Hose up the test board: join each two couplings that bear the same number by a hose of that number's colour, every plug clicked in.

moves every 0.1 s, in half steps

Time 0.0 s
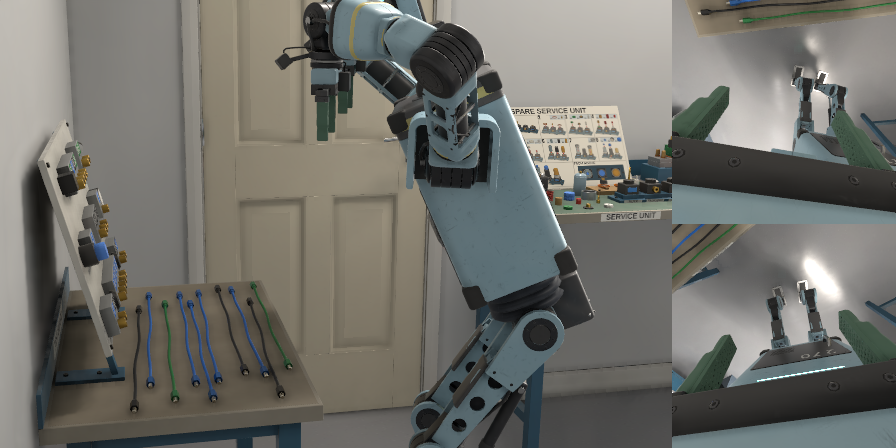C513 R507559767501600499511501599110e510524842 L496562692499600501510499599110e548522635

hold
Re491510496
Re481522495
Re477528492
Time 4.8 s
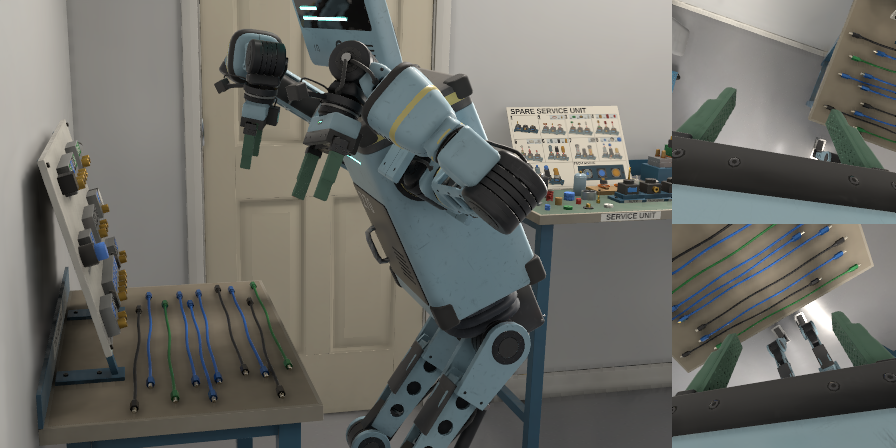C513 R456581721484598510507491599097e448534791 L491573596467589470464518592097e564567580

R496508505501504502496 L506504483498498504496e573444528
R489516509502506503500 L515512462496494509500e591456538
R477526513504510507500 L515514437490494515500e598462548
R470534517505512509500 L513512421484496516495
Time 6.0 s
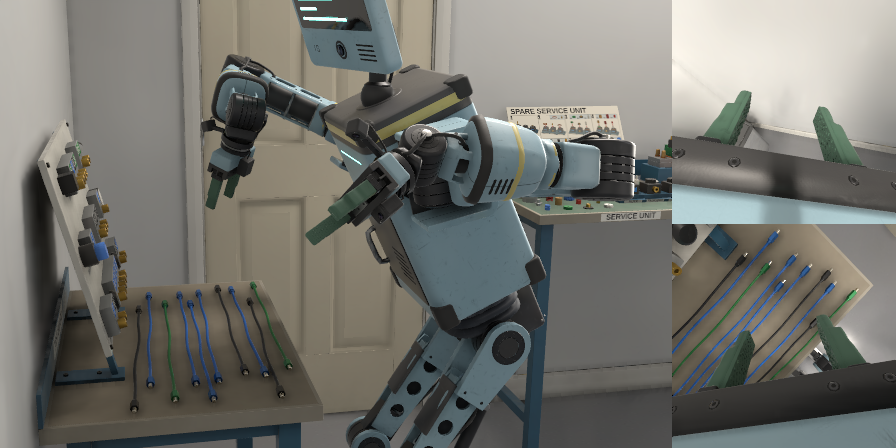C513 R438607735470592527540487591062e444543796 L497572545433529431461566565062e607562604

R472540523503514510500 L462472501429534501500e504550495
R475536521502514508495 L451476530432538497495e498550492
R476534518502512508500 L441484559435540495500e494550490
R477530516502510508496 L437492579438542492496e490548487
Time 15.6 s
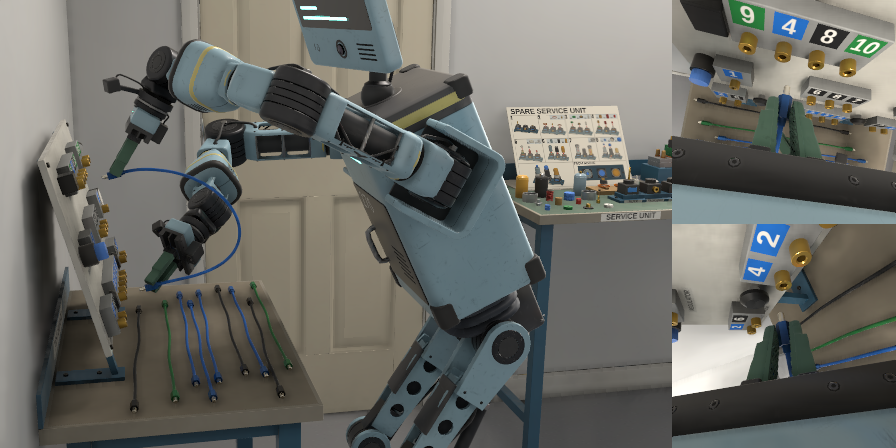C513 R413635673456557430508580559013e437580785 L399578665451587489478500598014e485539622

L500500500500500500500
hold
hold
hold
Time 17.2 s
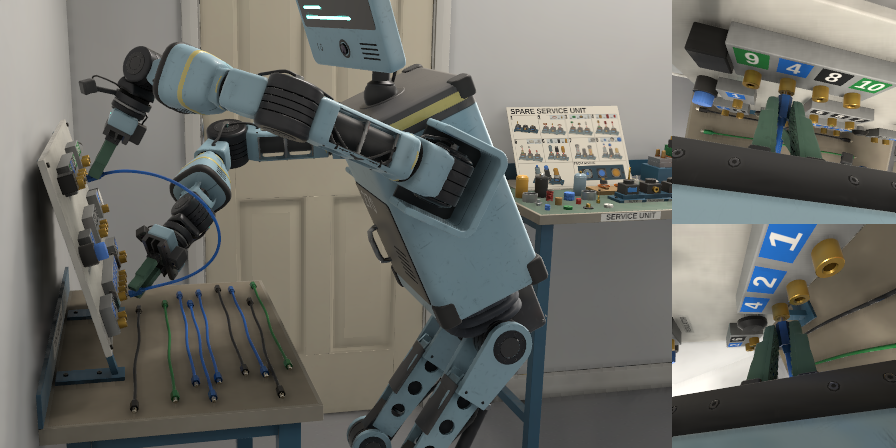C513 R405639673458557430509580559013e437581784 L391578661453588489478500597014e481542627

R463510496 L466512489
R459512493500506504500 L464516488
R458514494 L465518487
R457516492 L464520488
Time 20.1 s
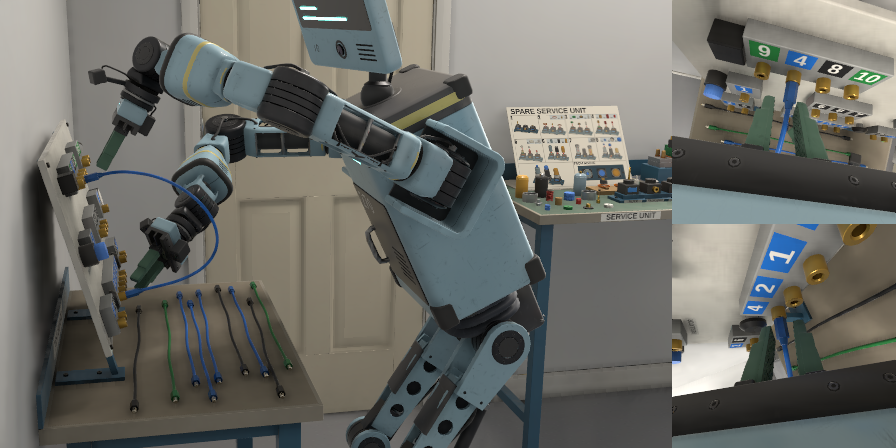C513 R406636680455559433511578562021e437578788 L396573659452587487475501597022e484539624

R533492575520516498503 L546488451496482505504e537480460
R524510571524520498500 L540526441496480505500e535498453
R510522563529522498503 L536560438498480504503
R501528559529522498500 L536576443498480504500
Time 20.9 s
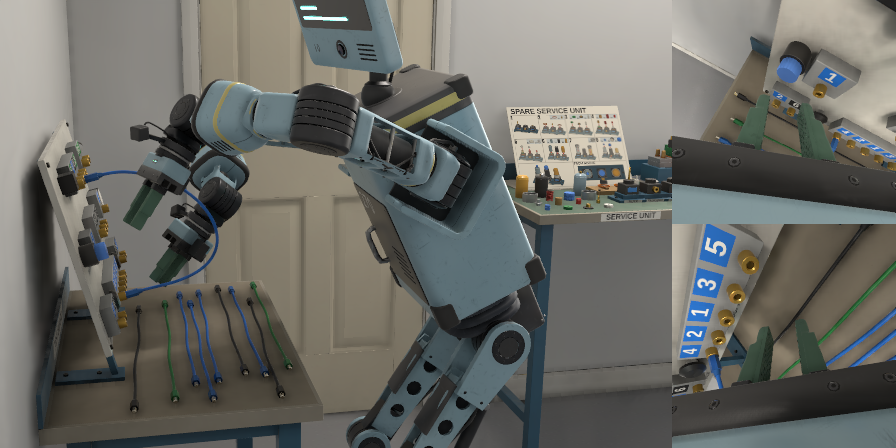C513 R410644707442578476535550579026e438568791 L413598636452582468448503585031e497544604

R494528550527522499503 L529590458498480504500
R494526550526522497500 L526590460496482505500
R494528550526522497500 L524590461496482505503e501532486
R491528549527522499500 L520592463496480505500
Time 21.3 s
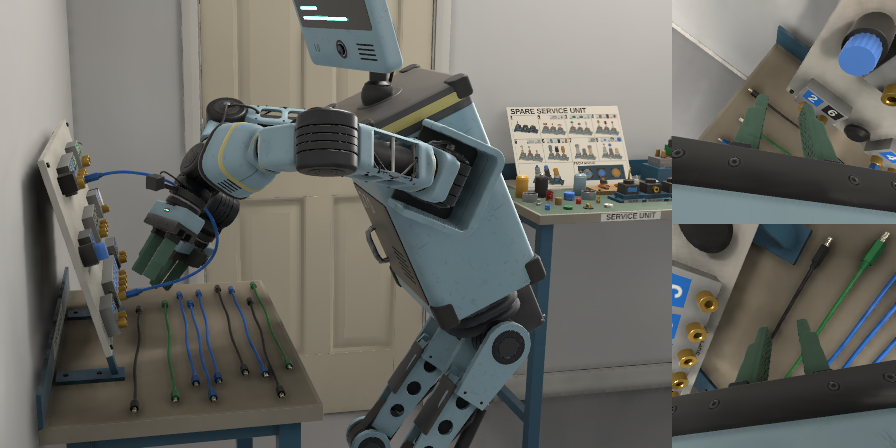C513 R408650718441581501549534581029e437568786 L419618628454579459436503577034e499552600

R490530547529522498500 L517594465496478505500
R489530545529522498500 L515596466496478505500
R485528543527522499500 L512596468497478506500
R482526542527522499500 L510596469497478506500
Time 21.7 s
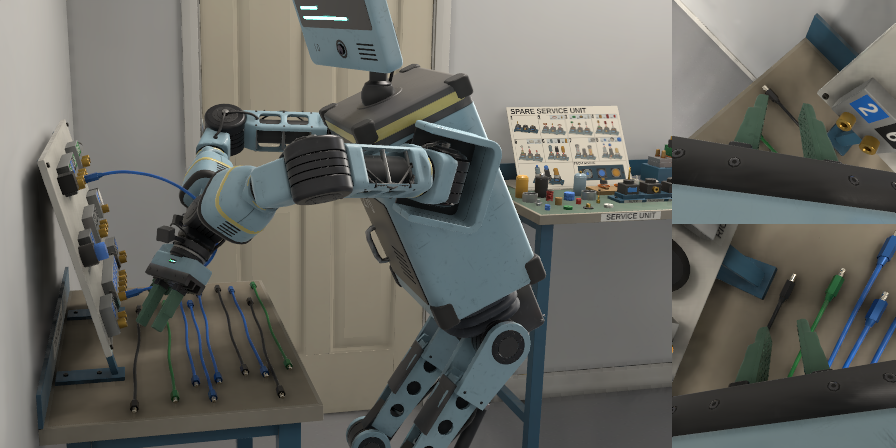C513 R405656728445579528562517577029e437571780 L422639620459575449424502565034e495563599

R480526539526522497500 L507596468494476506500
R477526536526522497500 L504594466494476506500
R478522531524520498500 L502582471495478507500e475548521
R482514522518514499500 L503562477497482506500
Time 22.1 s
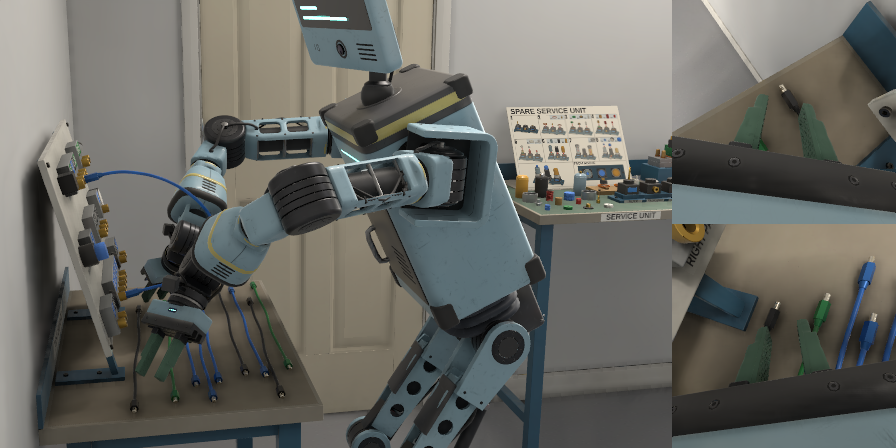C513 R400661735452572550574502568029e438577772 L423658614465571439414500550034e490575603

R489508513512508500500 L501536486498490504500
R496504505
L500502500
R500500500
hold
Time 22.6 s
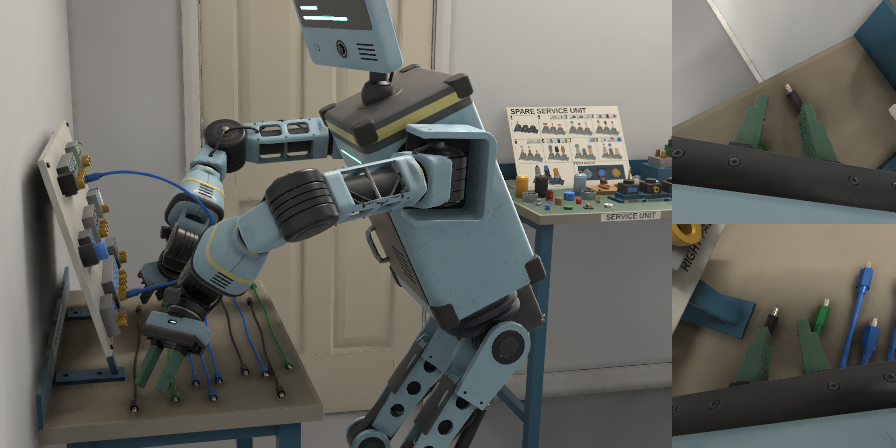C513 R399662736453570553575500566029e438579769 L423661612466570438412500548034e489578604

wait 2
R497500499 L500498500
hold
R500500500 L498498501
hold
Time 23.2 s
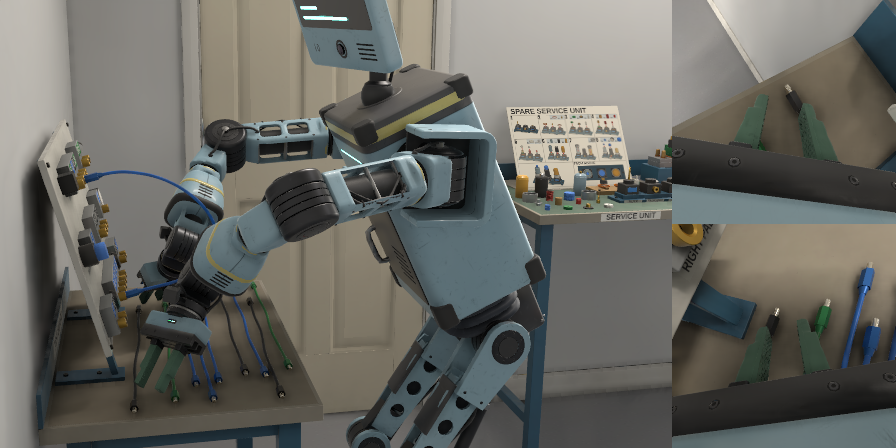C513 R399662736453571553575500566029e438579769 L423661613466570438412500548034e489578604

hold
R478504498500502500500 L480506486500498500500
R460510498 L462512473
R464518497 L465518479500498500500
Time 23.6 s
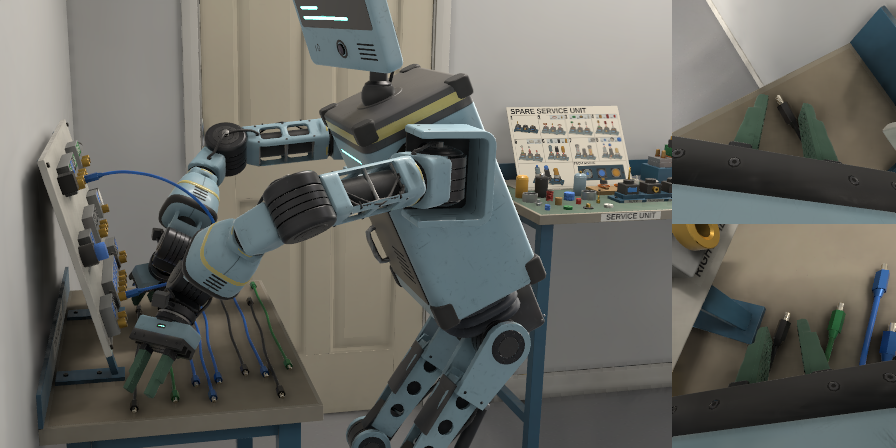C513 R394663736454570554576500565029e439581768 L418663609467570437412500547034e488579605

R478522498 L480522489
R492522498 L493524495
R497520499 L499522498
R500516500 L500516500
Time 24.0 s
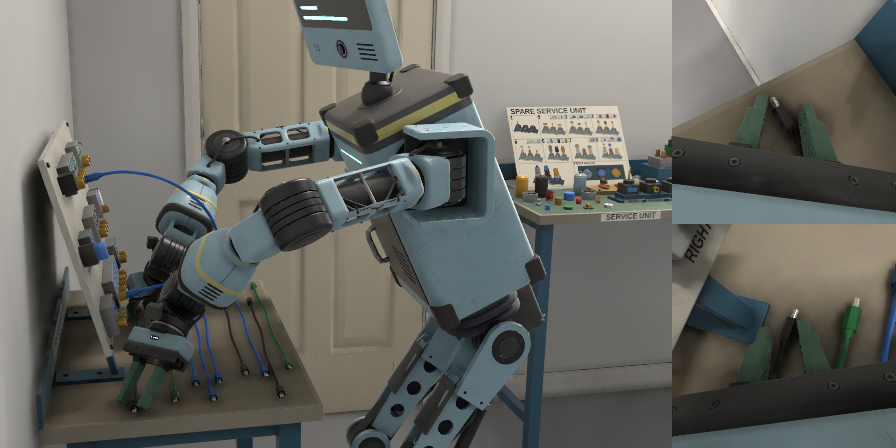C513 R392668736454570554576500566029e440585766 L417668608467570437412500547034e486582607

R499510498 L499510503500500500466
R503504485 L496502509
R506502474500500500471 L497502515
R506502474 L498504513
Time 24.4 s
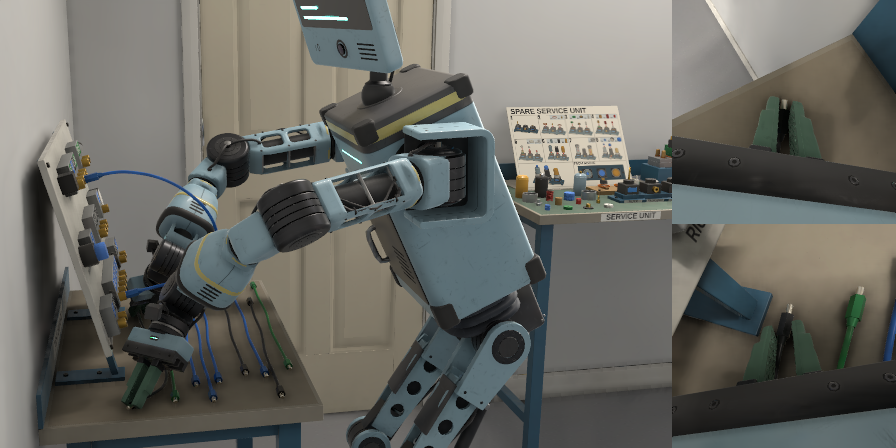C513 R392669732453570554576500565013e441587763 L416668610467570437411500547012e485583608

R504502482
hold
R499502498
hold
hold
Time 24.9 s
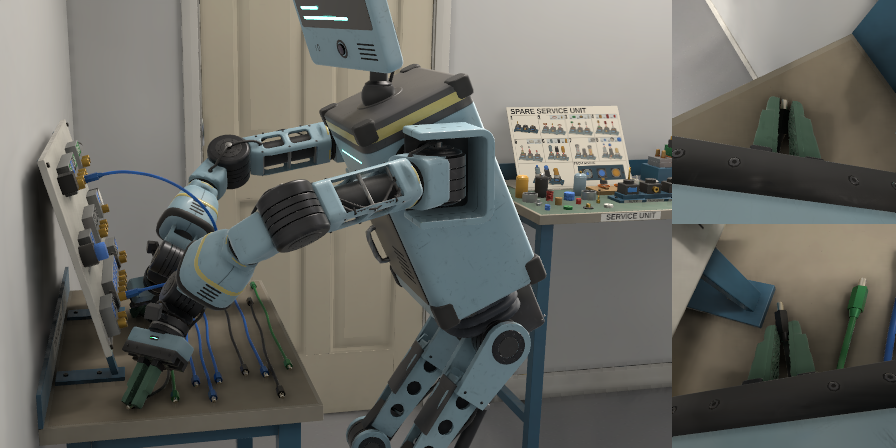C513 R393669731454570554576500565012e441587761 L416668610467570437411500547012e485583609

L499504503502500499510
L499504503502500499506
hold
hold
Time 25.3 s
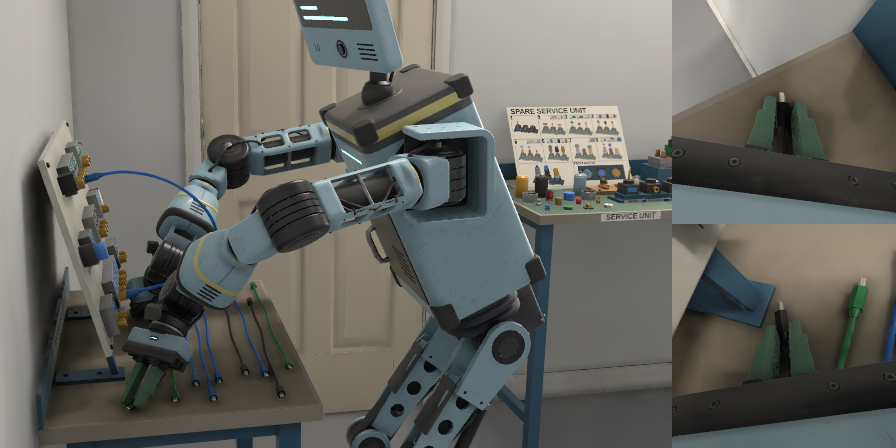C513 R393669731454570554576500565012e441587761 L416668610467571437412500547018e485583609

L504502507
L510502517500498500500
L511502519500496500491
L506502510500498500482
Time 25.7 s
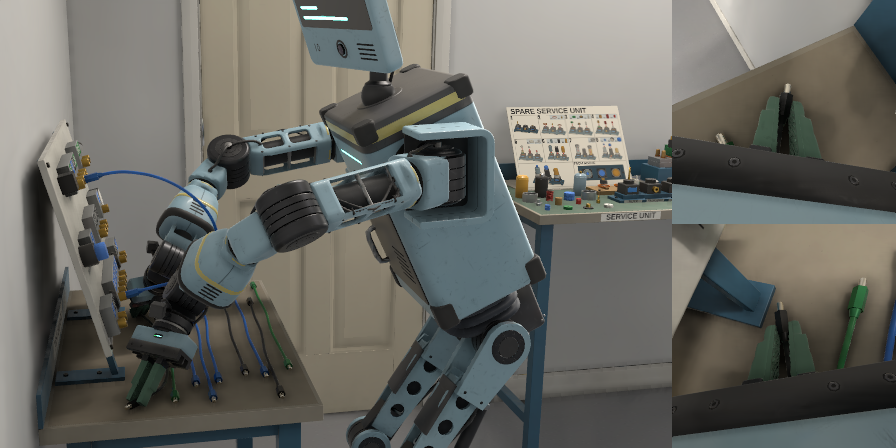C513 R393669730454570554576500565012e441587761 L417668613468570437411500545012e484584609

hold
hold
L500502500
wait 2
R500502500499500498510
R500502500499500498506
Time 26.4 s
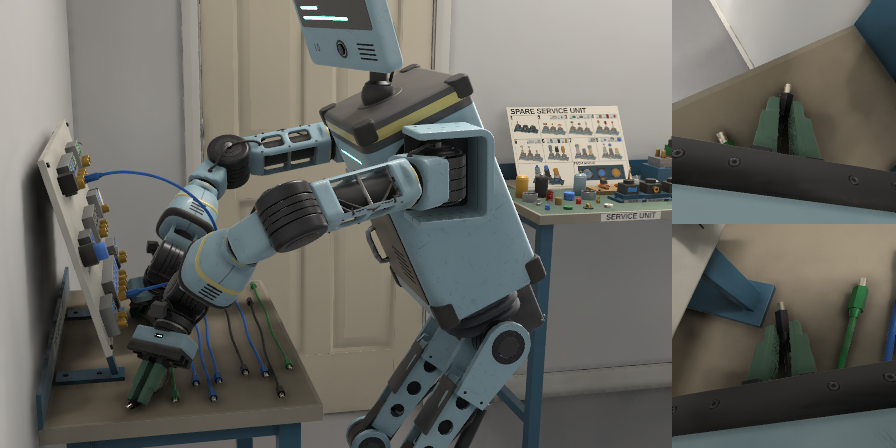C513 R393669731454571554576499565020e441587761 L418668613468570436411500545012e484584610

R497502499
hold
R496502505
R488502511500502500500
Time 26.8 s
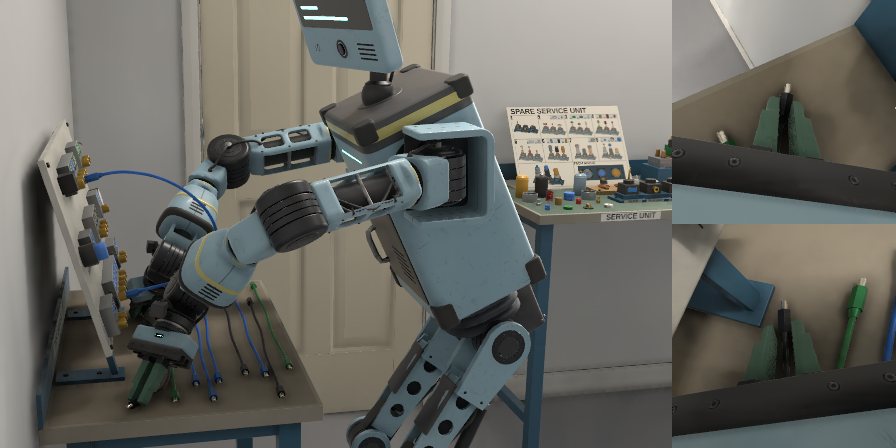C513 R393669731454571553576500566018e441587762 L418668613468570437411500545012e484584609

R486502515501504502482
hold
R498502505500502500500
hold
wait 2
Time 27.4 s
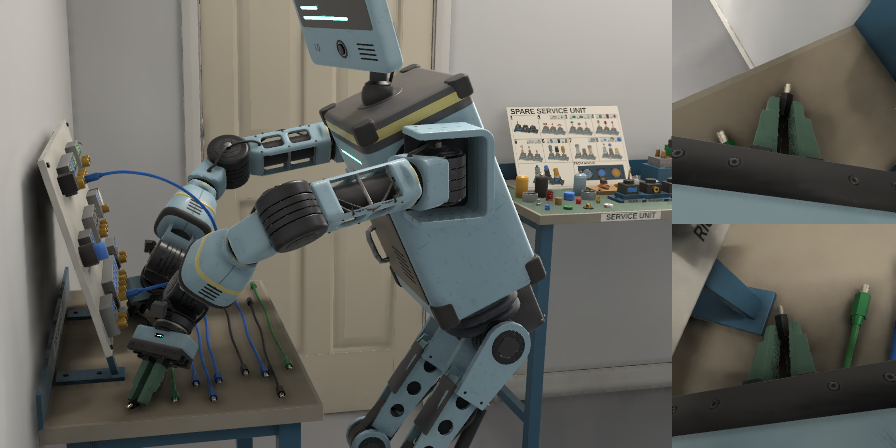C513 R391669732454570555577500564012e441587762 L418668613468570437411500545012e484584609

R502480503497498499500 L501480497
R506452506 L502456496502502499500
R507416505492494502500 L503428498502504499500
R508382498481490506500e482396561 L510412501500504500500
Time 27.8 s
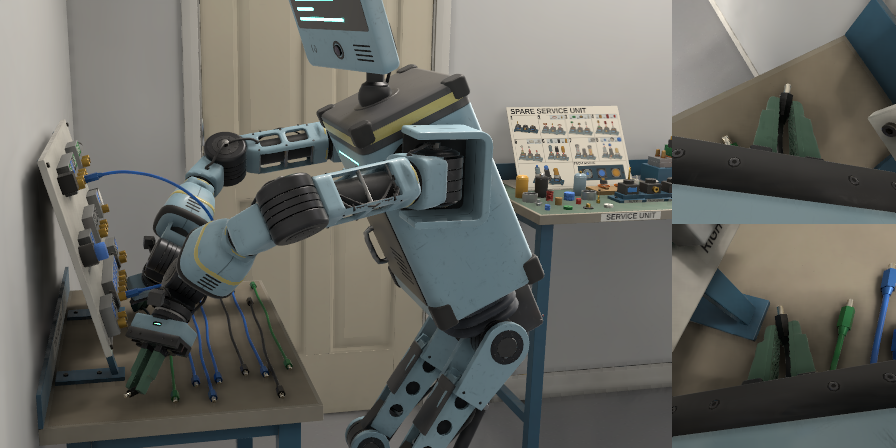C513 R393664734454567558574492567012e440583763 L417660613468571438412501547012e487578606

R510366501474490503500 L511406507500506500500
R519400505489486493500 L504420516501510497500e517448486
R512418498492476493500 L496438525502514495500
R515430489491470496500 L496454537503518494500
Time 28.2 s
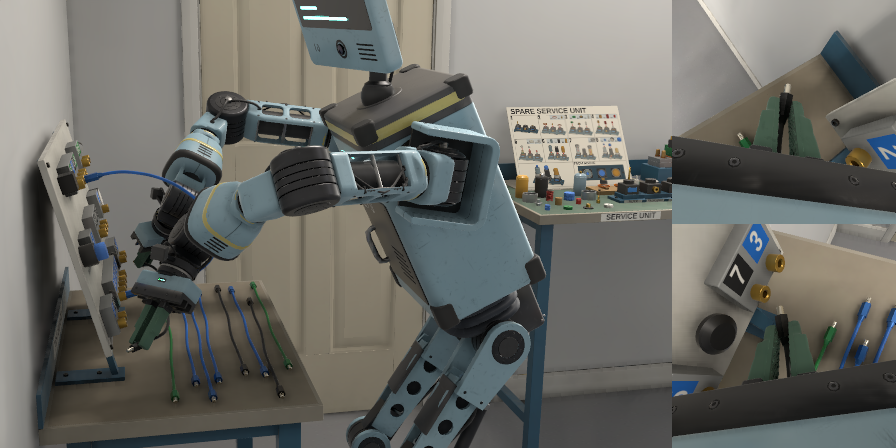C513 R395639734449575542565502576012e438562778 L418642616464572441415501553012e490567603

R518442476491466496500 L500468544504522495500
R517448461490466494500 L502476547506526494500
R514452439490468494500 L501486546505530493500
R515456425490468494500 L501492546505530493500
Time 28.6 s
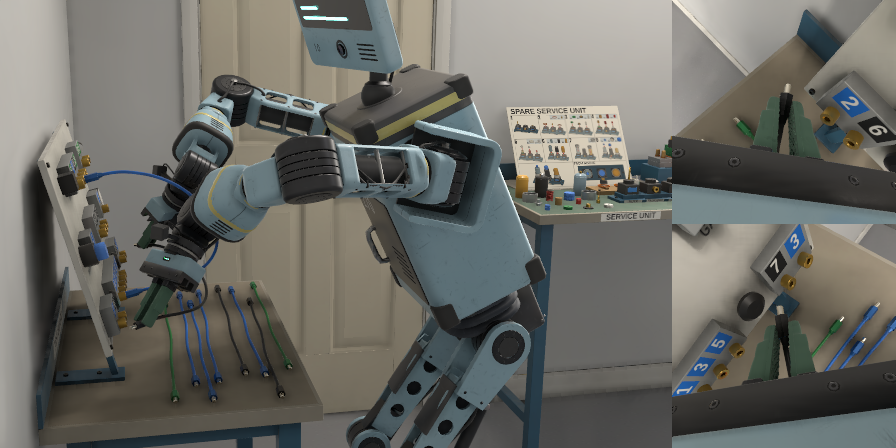C513 R399628725444579523544506589012e440554784 L419636626457576451427503568012e492563602

R514458419490466494500 L502498545507532492500
R514460419490466494500 L503498542508532493500
R512462420490466494500 L503498537508532493500
R510464421490466494500 L502500536507532492500
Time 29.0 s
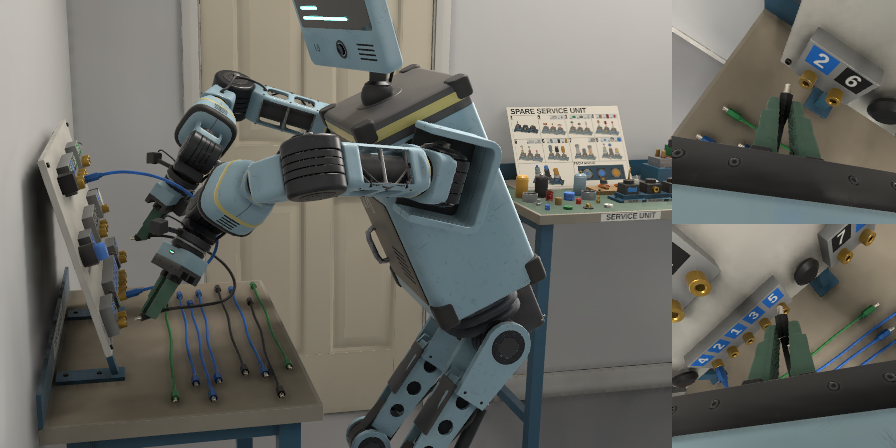C513 R402619707444583502521511597012e441551780 L419636635452581466446503584012e494562601

R509468422487466493500 L501502534505532493500
R507470423487466493500e504496482 L500504537505530493500e503492501
R505470424490466494500 L500504537507530492500
R506470425491468496500 L499504535508530493500
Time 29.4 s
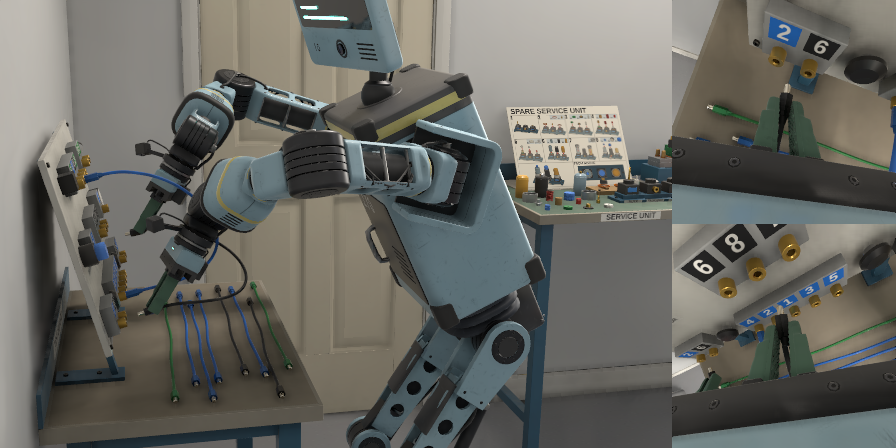C513 R404611690450585481496519598012e441551776 L419636643451585481467502594012e494561600

R504478438493478495500 L499504531504522495500
R501482453494486497500 L499502523502512496500
R500490475 L501502513
R501496493 L500502504
